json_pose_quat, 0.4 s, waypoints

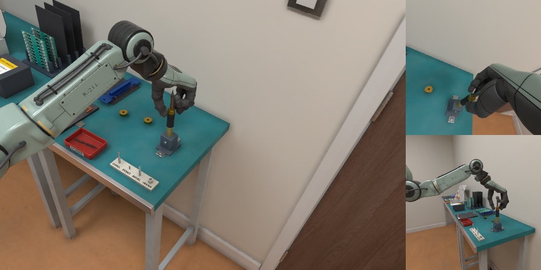R 614 -298 150, -1 -1 -100, 80 -60 0, 24, tips 19 35 148, 31 78 150, 8 78 150, -13 49 79. Camera -31 -483 702, 72 10 -69, 25 -96 13
{"arm": {"position": [0.614, -0.298, 0.150], "rotation": [0.000, 0.895, 0.447, -0.006], "gripper": 0.024, "thumb": [0.019, 0.035, 0.148], "index": [0.031, 0.078, 0.150], "middle": [0.008, 0.078, 0.150], "ring": [-0.013, 0.049, 0.079]}}

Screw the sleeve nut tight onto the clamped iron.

{"arm": {"position": [0.615, -0.298, 0.150], "rotation": [-0.001, 0.742, 0.671, 0.000], "thumb": [0.019, 0.034, 0.148]}}
